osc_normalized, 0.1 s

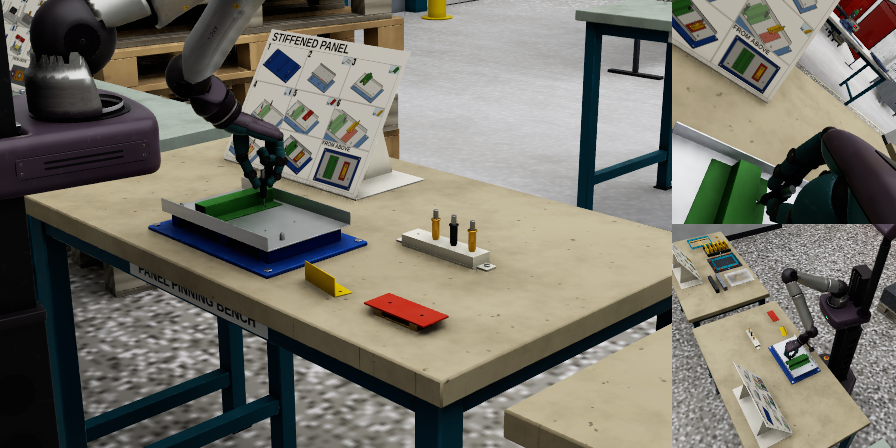R 438 192 90, 6 -6 -100, 100 -3 7, 6, tips 16 34 124, 24 55 126, 7 55 126, -10 40 64, -21 40 58. Camera -414 -1499 653, 48 81 -32, 86 -51 -2

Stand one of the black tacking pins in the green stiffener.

[-0.001, -0.003, -0.015, 0.000, 0.000, 0.000, 0.96, 0.000, 0.000, 0.000, 0.000, 0.000, 0.000, 0.000, 0.000, 0.000, 0.000, 0.000, 0.000, 0.000, 0.000, 0.000]
